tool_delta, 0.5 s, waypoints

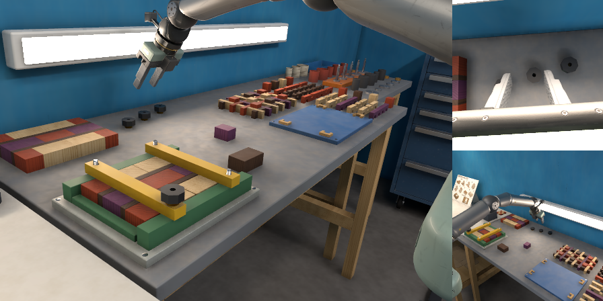R -197 240 1020, -45 85 28, 58 4 82, 47. Base. Camera 351, 3 38 92, 100 -7 0

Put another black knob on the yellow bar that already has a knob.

R481510554500502492500 B500500500
